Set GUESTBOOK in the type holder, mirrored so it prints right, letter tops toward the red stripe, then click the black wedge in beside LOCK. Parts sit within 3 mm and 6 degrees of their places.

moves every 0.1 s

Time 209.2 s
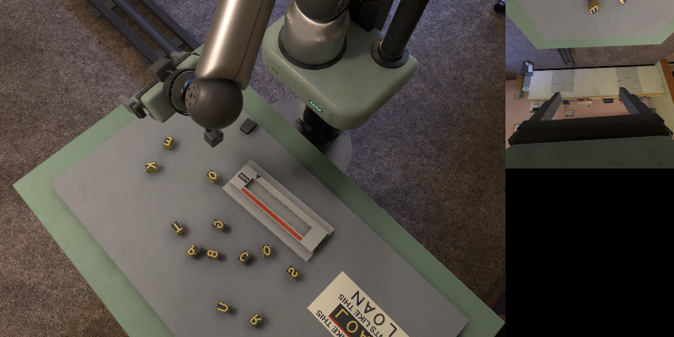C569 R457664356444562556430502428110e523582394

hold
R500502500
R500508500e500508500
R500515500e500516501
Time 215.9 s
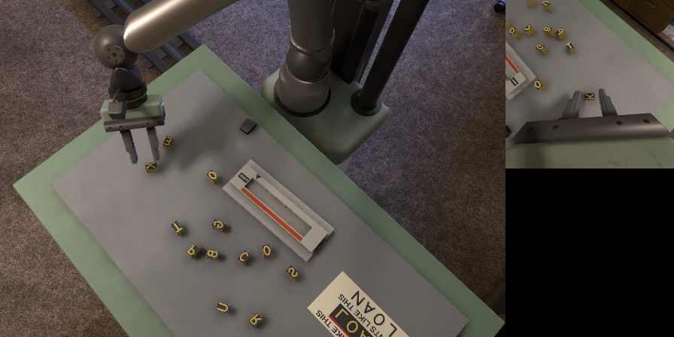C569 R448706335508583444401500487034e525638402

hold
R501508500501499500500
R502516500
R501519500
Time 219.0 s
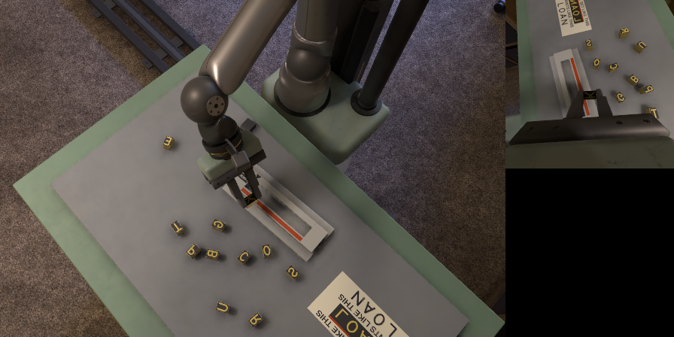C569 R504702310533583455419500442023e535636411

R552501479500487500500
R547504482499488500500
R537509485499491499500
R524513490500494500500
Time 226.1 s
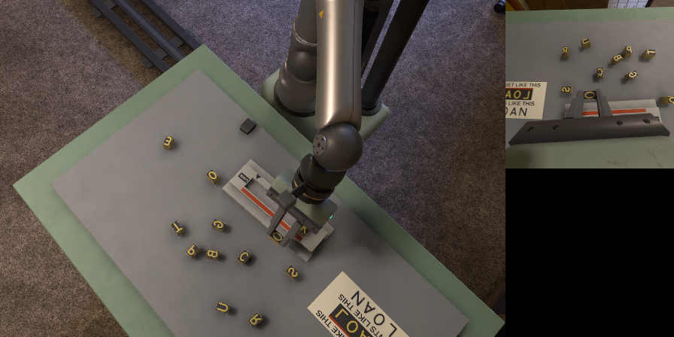C569 R514703293463583457425500566023e539636407

R508497507500469500500
R507498506500471500500
R507499506500472500500
R507500506500473500500
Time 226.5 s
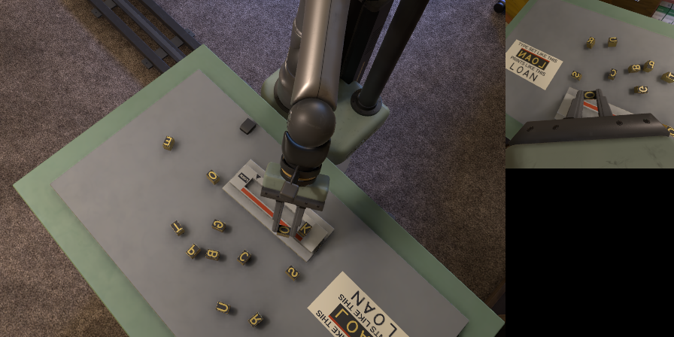C569 R517702296486582445403500526023e539636416

R507500506500473500500
R507500505500472500500
R508501506500471500500
R509502506500470501500
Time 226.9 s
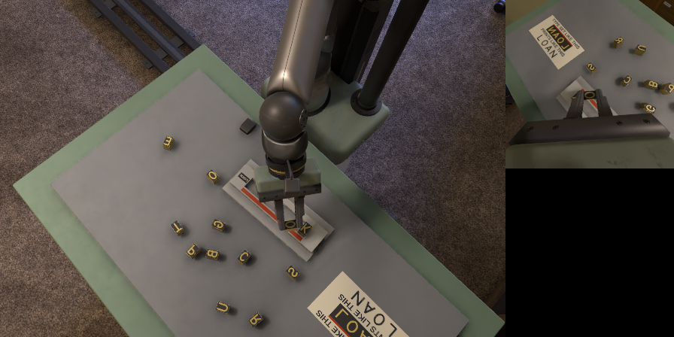C569 R521703299513582445402500478023e538636417

R509502507500468501500
R508504507500467500500
R508505506500469500500
R507507505500475500500
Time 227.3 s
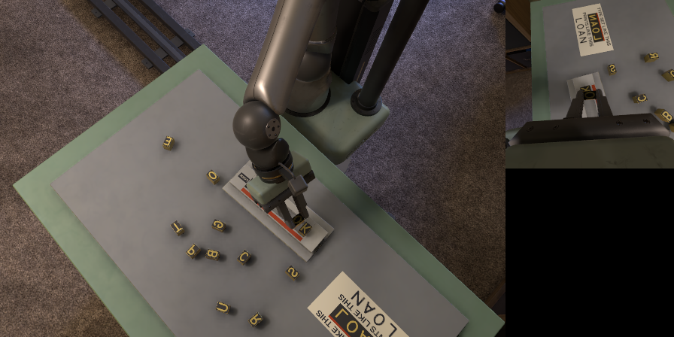C569 R525704302536582456423500436023e536636411

R504509504500482500500
R502508503500489500500
R501504502500495500500
hold
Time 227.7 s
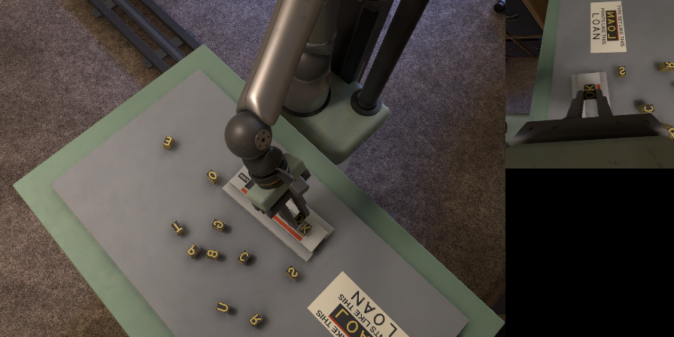C569 R526707303542582462433500426023e535636406

R500500500
hold
R500503500
R500509500
R500511500
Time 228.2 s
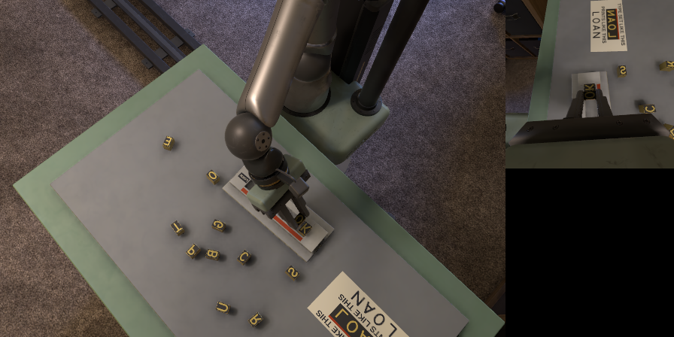C569 R526709303542582462433500426023e535637406

R500509499
R501508499
R501508500
R500506500
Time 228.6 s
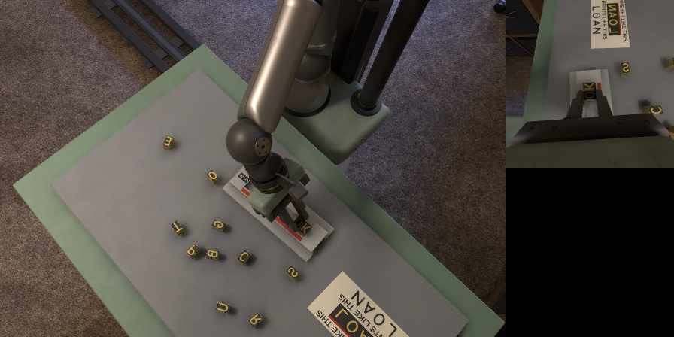C569 R526712303542582462433500426023e535637404

R501503499
R502502498
hold
hold
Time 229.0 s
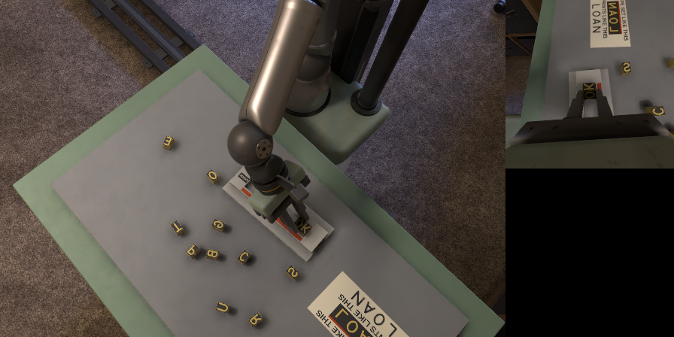C569 R526714302542582462433500426023e535637404

R500500500500500500511
hold
hold
hold
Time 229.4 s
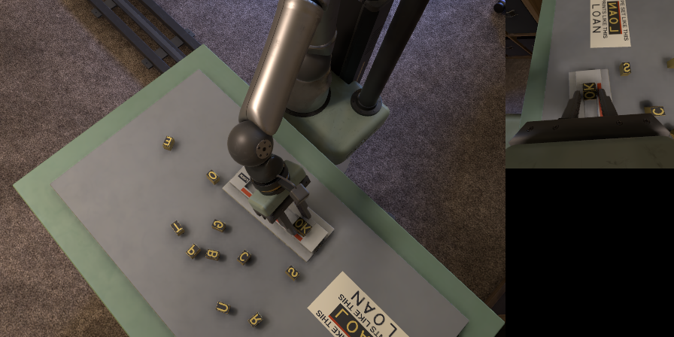C569 R526714302542582462433500426034e535637404

R500496500
R499489500500501500500
R494484503500506500500
R487481508500514500500
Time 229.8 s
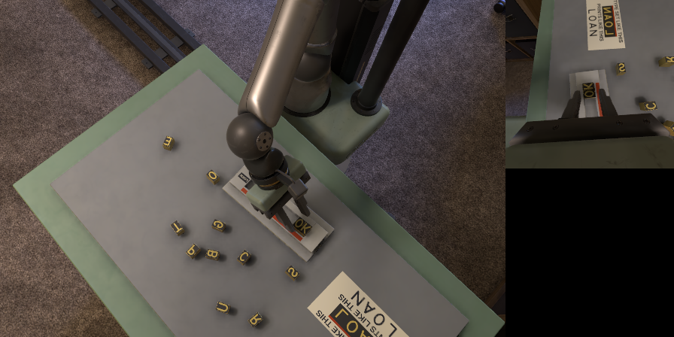C569 R524709303539582459428500431034e535636406

R479483513500522500500
R474489516501527500500
R471494516501530500500
R470496517500531501500
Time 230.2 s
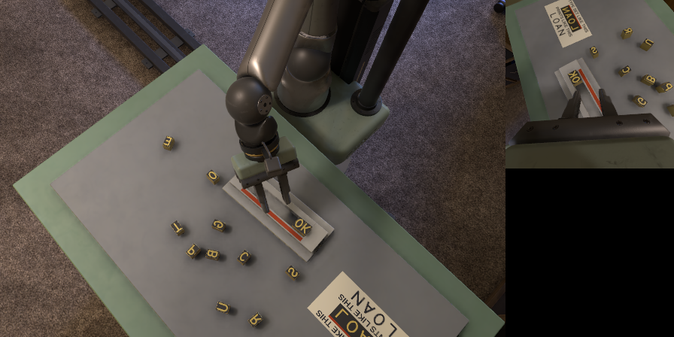C569 R512704310519583447406500467034e537636420

R470498518501531501500e506502527
R470500518501531500500
R470501517501531500500
R470500518501531500500
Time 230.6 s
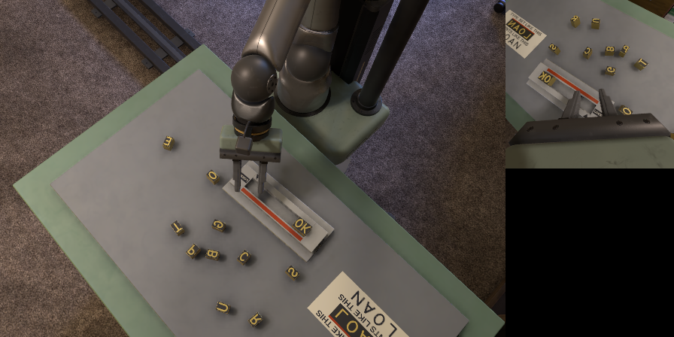C569 R499704318492583445401500514034e541637430

R470501517501531500500
R470503518501531500500
R472506517501530500500
R474509516500528500500
